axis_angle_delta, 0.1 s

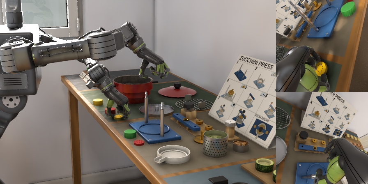R 563 -62 193, 0 0 -100, 97 -26 0, 30, tips 16 16 107, 16 78 107, 7 43 74, -10 40 66, -21 39 60. L 423 35 -2, 0 1 -100, -86 50 0, 20, tips 17 -22 106, 17 -72 107, 6 -44 69, -10 -40 61, -21 -39 55. Base. Camera 262 -1741 611, 13 95 -27, 99 -14 -1

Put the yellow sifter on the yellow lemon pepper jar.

right position: -2.4 -5.0 -1.1; rotation: 0.00 0.01 -1.00 7.5; gripper: 3.0; thumb: -0.1 0.0 0.0; index: 0.0 0.0 0.0; middle: 0.0 0.0 0.0; ring: 0.0 0.0 0.0; little: 0.0 0.0 0.0
left position: 0.0 0.3 1.9; gripper: 1.9; thumb: 0.0 -0.1 0.0; index: 0.0 0.1 -0.1; middle: 0.0 0.0 0.0; ring: 0.0 0.0 0.0; little: 0.0 -0.1 -0.1
base: 0.0 0.0 0.0
